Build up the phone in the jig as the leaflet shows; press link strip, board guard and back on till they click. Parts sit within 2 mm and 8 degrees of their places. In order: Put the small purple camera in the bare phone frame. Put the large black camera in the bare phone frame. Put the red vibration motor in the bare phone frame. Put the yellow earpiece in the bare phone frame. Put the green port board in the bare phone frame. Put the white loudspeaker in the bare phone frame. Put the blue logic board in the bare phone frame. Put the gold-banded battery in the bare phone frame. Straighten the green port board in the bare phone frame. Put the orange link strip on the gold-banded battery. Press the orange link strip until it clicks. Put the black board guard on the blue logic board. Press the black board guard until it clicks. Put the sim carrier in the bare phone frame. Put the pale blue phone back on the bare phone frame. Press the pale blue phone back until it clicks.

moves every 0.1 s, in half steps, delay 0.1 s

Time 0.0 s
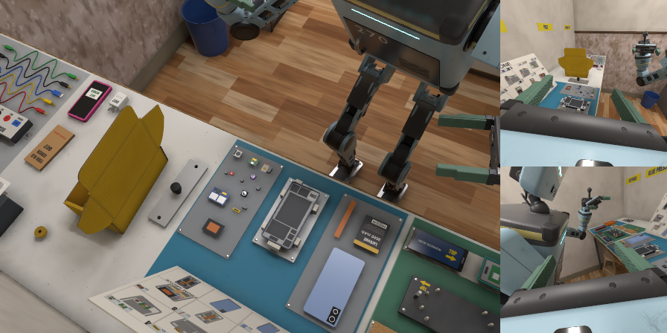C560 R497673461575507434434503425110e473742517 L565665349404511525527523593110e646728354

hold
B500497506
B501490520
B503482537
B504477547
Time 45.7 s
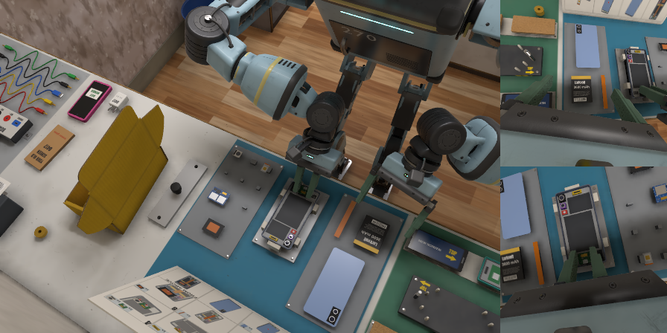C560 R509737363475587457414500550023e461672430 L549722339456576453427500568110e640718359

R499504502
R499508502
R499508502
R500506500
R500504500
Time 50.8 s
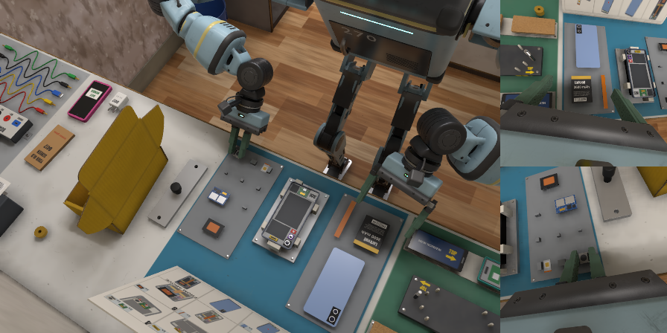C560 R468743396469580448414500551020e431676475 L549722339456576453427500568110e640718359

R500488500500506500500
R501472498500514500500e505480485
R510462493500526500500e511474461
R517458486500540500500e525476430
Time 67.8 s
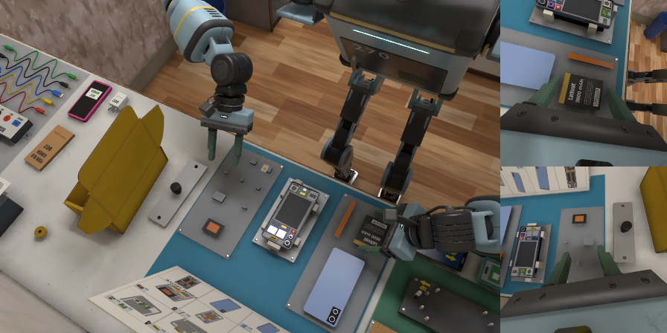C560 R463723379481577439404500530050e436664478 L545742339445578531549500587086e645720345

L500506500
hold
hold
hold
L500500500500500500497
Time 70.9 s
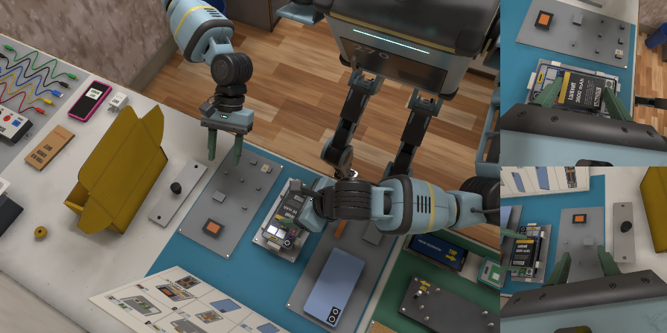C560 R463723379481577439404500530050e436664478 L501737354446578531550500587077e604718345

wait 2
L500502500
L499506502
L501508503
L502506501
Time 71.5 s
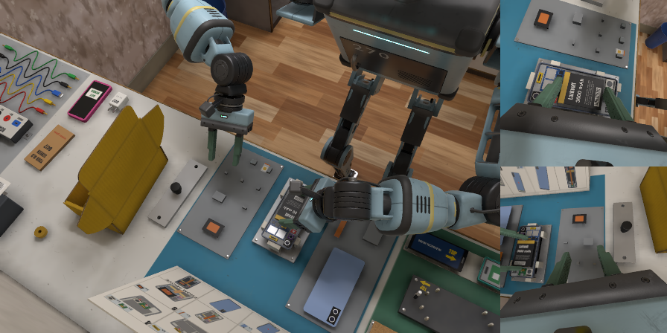C560 R463723379481577439404500530050e436664478 L501737354446578531550500587077e604718345

hold
L500502500
hold
hold
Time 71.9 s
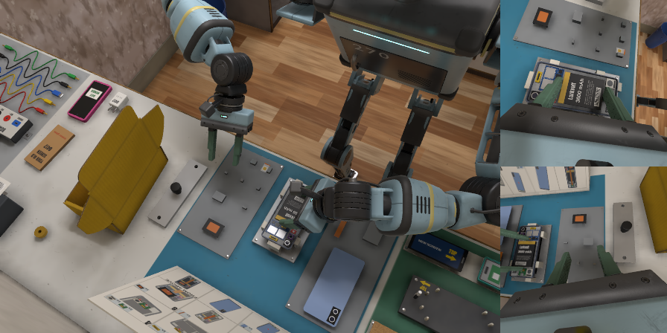C560 R463723379481577439404500530050e436664478 L501738354446578531550500587077e604719345

hold
L500498500
L498496499
hold
L500502500
hold
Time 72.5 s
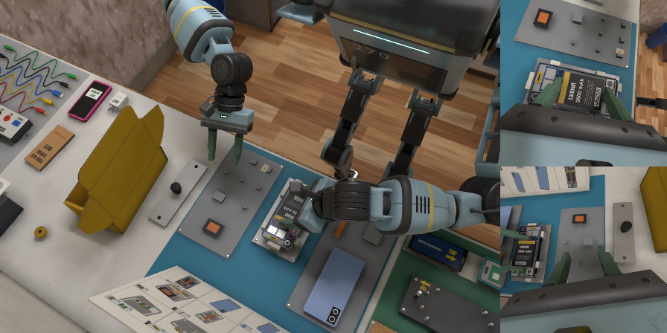C560 R463723379481577439404500530050e436664478 L501738354446578531550500587077e604718345

L500504500
L500502500
hold
hold
L500502500500500500504
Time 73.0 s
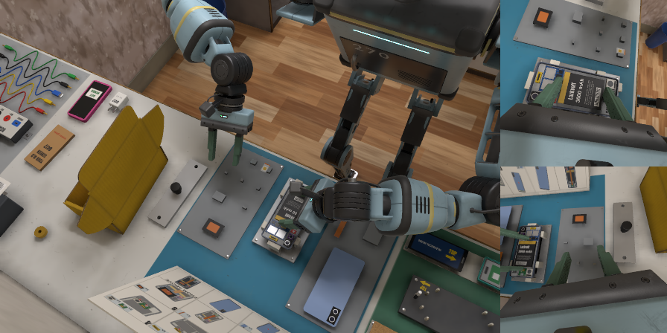C560 R463723379481577439404500530050e436664478 L501738354446578530550501587077e604719345

hold
hold
L498510504
hold
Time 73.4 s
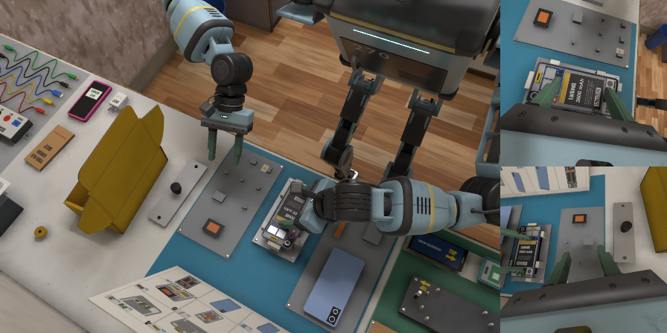C560 R463723379481577439404500530050e436664478 L501738354445578531549500587081e604719345

hold
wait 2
L498496499
L498492499
L500486500
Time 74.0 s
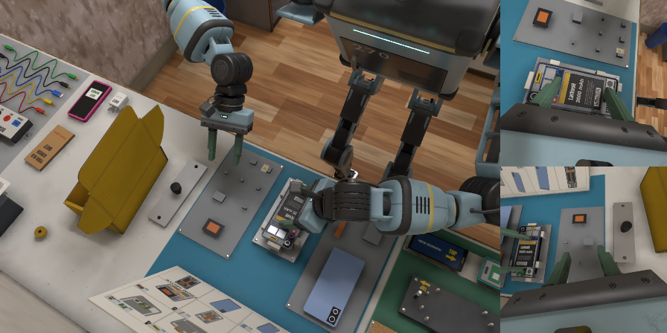C560 R463723379481577439404500530050e436664478 L501738354446578531550500587081e604718345

L500480500
L500478500
L500480500
L500484500
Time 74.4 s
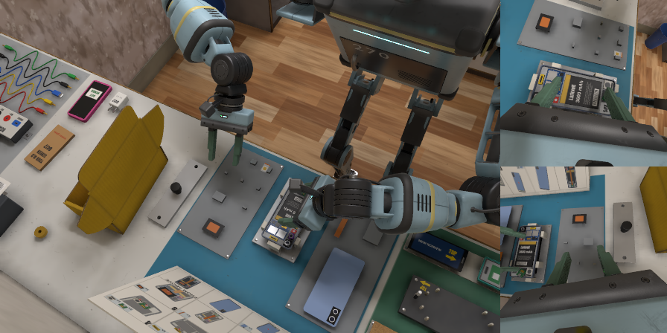C560 R463723379481577439404500530050e436664478 L501734354446578530549501587081e603717344

L500490500
L500494500
hold
hold
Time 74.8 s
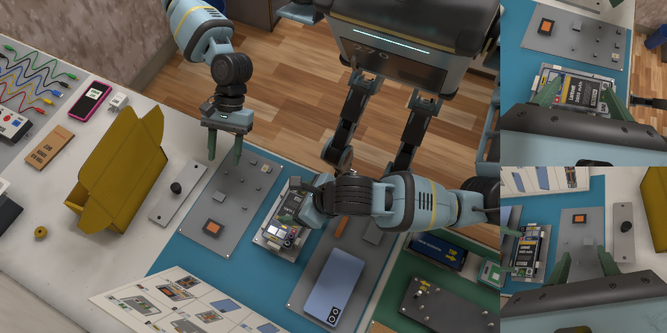C560 R463723379481577439404500530050e436664478 L501732354446578530550501587081e603716344

hold
L501502503501490498497
L504502506502478496500
L507500510501468494500
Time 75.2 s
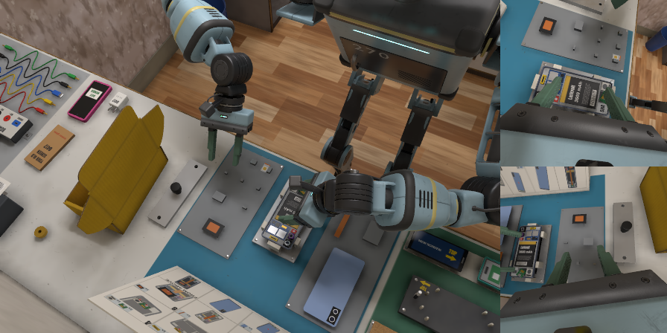C560 R463723379481577439404500530050e436664478 L501732354445579528545500589078e603716344

L509500513502460492497
L510502516503452493500
L510502516505448494497
L511502514505448494500
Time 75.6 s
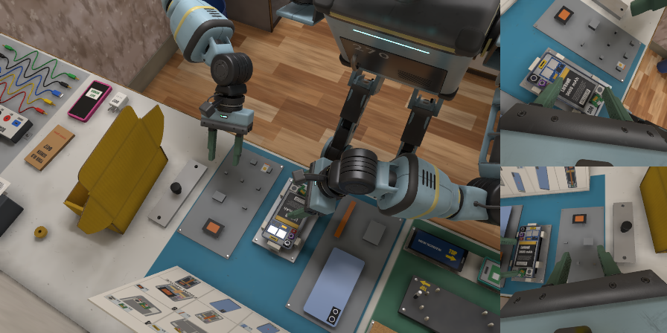C560 R463723379481577439404500530050e436664478 L503732357443581511514496599072e605717344

L511500514505448494497
L512502517504446495500
L512504517504448495497
L513504515505448498500
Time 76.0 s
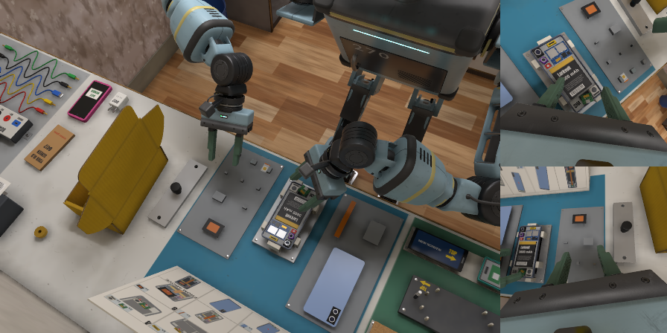C560 R463723379481577439404500530050e436664478 L506732361445583491474493596066e603719346

L513502515503448499497
L513504515503454499500e474496508
L509506513503460499497e480478495
L507508510500474500500e488476492
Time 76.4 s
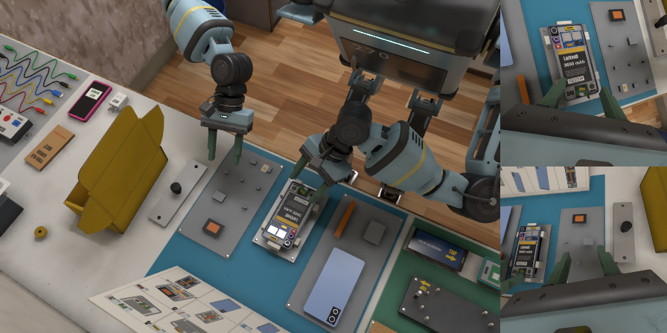C560 R463723379481577439404500530050e436664478 L508733364452584474441491580060e598721348

L504510506500488500497e494486495
L503508503501494498500e497494497
L501504503501498498497
L500500500500500500500
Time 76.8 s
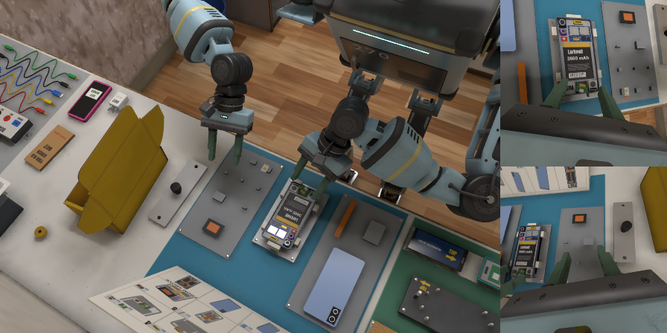C560 R463723379481577439404500530050e436664478 L509735365455584470433491574054e596718347

L500500500500500500497
hold
L498500499500500500497
hold
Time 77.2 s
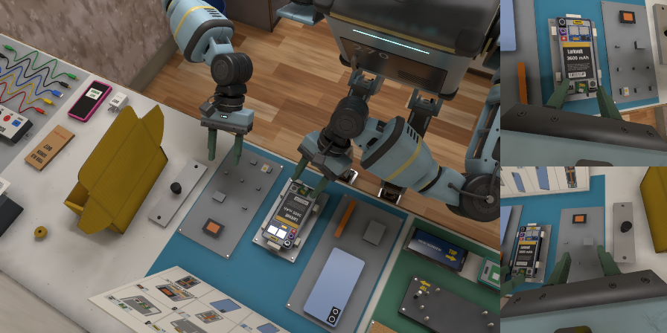C560 R463723379481577439404500530050e436664478 L509735365455584470433491574048e596718347

L500502500499502502497
L500506500497506503500e509494495
L502510501495506502497
L500510500497504501500e507488490
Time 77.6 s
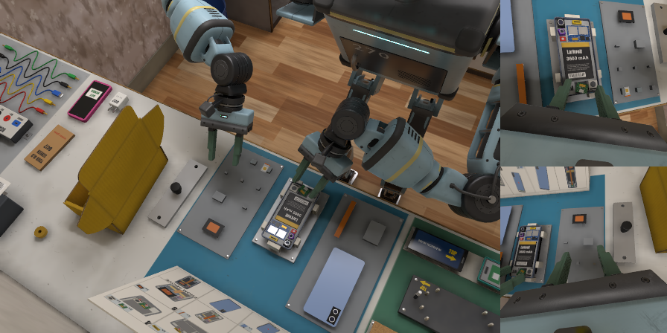C560 R463723379481577439404500530050e436664478 L509736365453583469435491575042e597717347

L500510500500502500497e504486491
L500506500e502492495
L500506500500500500497
hold
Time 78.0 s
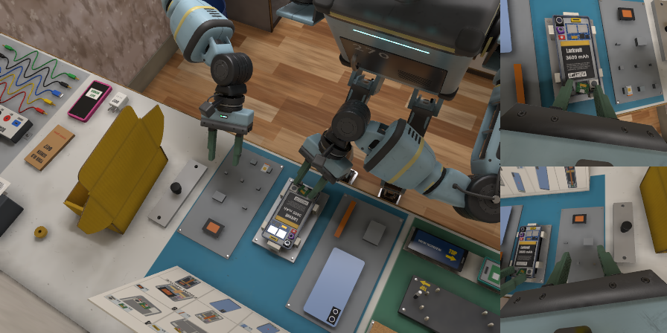C560 R463723379481577439404500530050e436664478 L509738365453583469436492576036e599715345

L500500500500500500497
hold
L499500502500500500497
hold
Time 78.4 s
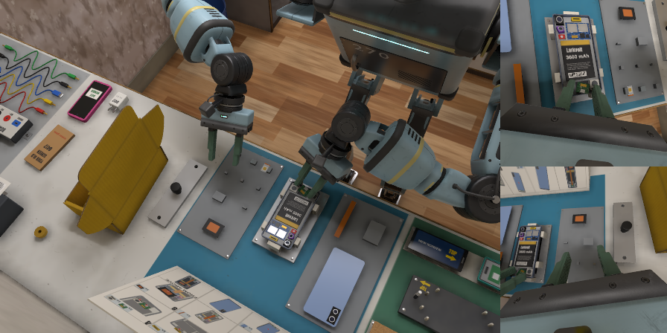C560 R463723379481577439404500530050e436664478 L509738365453583469436492576030e599715345

hold
L500500500500500500497
hold
L500500500500500500497
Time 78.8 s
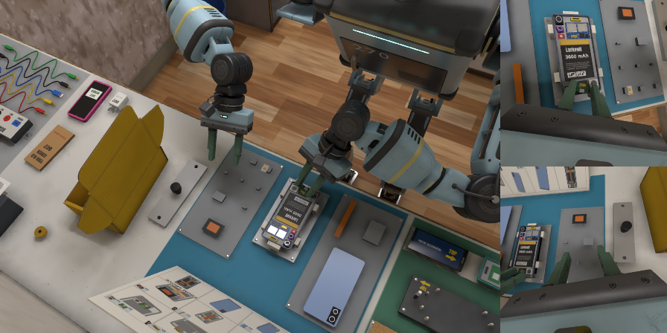C560 R463723379481577439404500530050e436664478 L509738365453583469436492576027e598715345

hold
L501500498500500500497
hold
L500500500
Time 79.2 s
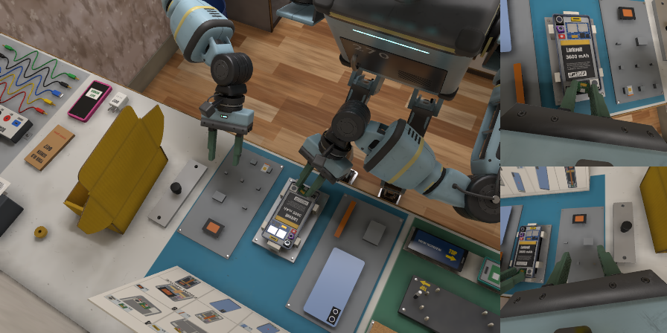C560 R463723379481577439404500530050e436664478 L509738365453583469436492576023e599715345

L499498502
L500494500500498500500
L500490500499494497500e490486498
L498490499497488497500e481476498
L497496497497478497500e472470498
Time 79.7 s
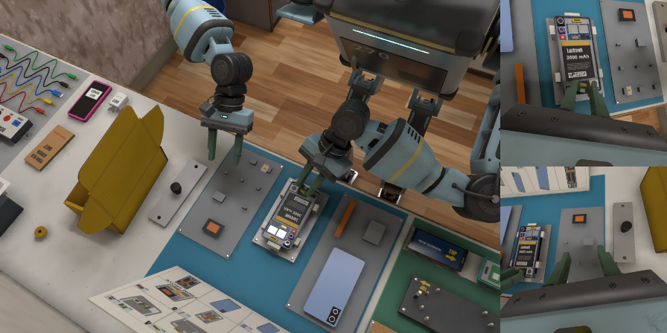C560 R463723379481577439404500530050e436664478 L509737365454583468434493575023e597714345

L498500495496470494500e464466501
L499500497497468492500e458464505
L499500497496468494500e462464507
L499504497498476495500e471474506
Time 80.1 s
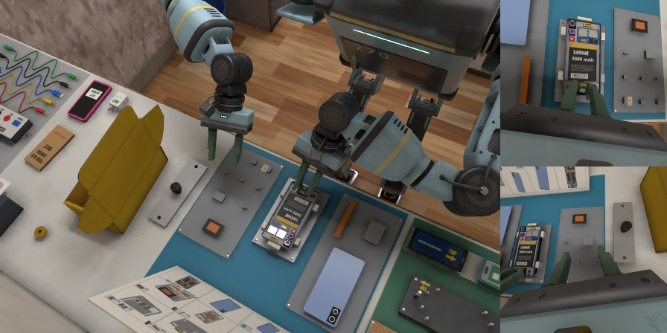C560 R463723379481577439404500530050e436664478 L508736364465584458420497561023e590707345

L499502497497484497500
L501502498499492497500e490490502
hold
L500500500
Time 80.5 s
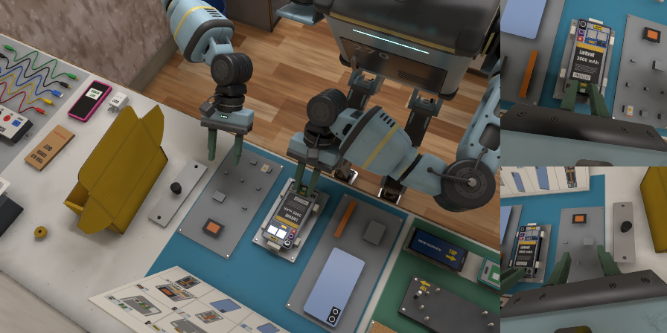C560 R463723379481577439404500530050e436664478 L508736364473584452413500549023e585703346

hold
hold
L501504503
L501506503502502501500e502490495
L500506500e503482493
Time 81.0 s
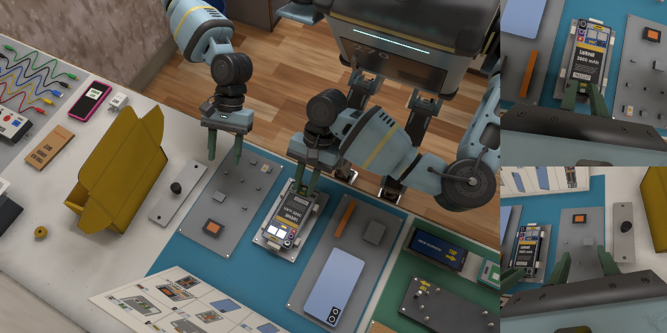C560 R463723379481577439404500530050e436664478 L508737364474584453413500549023e585703346

Le501482494
L500502500e500482496
L500504500e499486497
Le498490499
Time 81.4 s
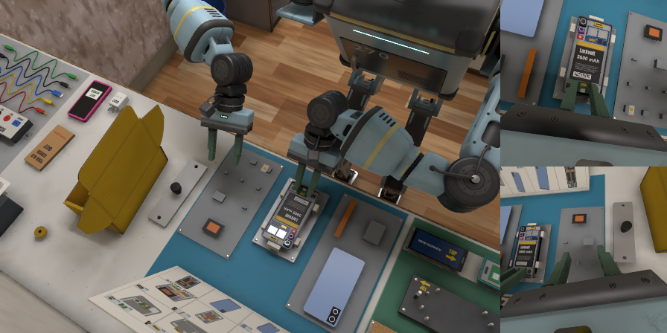C560 R463723379481577439404500530050e436664478 L508738364473584453413500550023e586699345

L502502501
hold
hold
hold
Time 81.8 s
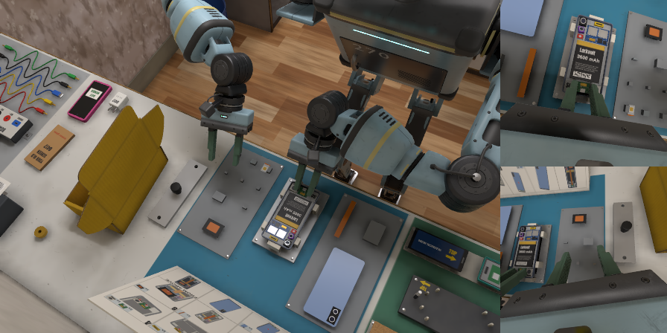C560 R463723379481577439404500530050e436664478 L508738364473584453413500550023e586698345

hold
Le499486497
L500500500
L500498500500500500504
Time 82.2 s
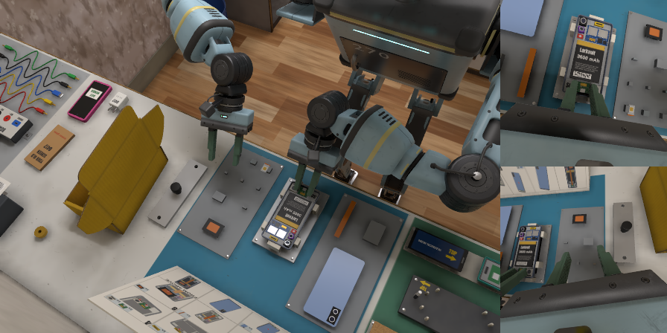C560 R463723379481577439404500530050e436664478 L508738364473584453413500550023e586697344

L500500500
hold
hold
hold
